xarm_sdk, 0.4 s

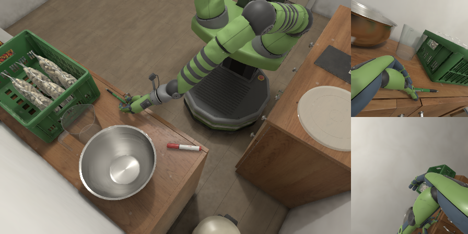R 443 -302 1241, 71 71 -3, 70 -71 -4, 118, tips 15 -28 141, 23 110 144, 6 110 144. L 743 -186 815, 5 -83 -55, -100 -7 0, 14, tips 16 -19 147, 16 -62 144, 6 -35 80. Camera 1039 326 1696, -37 -29 -88, -60 80 -1
right.set_servo_cartesian([442.9, -302.1, 1240.9, -130.4, -87.0, -4.7])
right.set_gripper_position(850)
right.move_thumb(15.1, -27.7, 140.8)
right.move_index(23.2, 110.2, 143.8)
right.move_middle(6.2, 110.4, 143.8)
left.set_servo_cartesian([742.6, -185.9, 814.8, 179.5, -56.3, -85.6])
left.set_gripper_position(101)
left.move_thumb(16.5, -19.2, 147.0)
left.move_index(15.5, -61.6, 144.1)
left.move_middle(6.2, -34.8, 79.7)

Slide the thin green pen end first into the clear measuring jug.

right.set_servo_cartesian([442.8, -302.1, 1240.9, -131.4, -87.1, -3.7])
left.set_servo_cartesian([743.0, -186.0, 811.4, 179.5, -56.3, -85.6])
left.set_gripper_position(85)
left.move_thumb(14.7, -19.2, 146.0)
left.move_index(15.5, -61.8, 144.1)
left.move_middle(6.5, -33.7, 81.9)
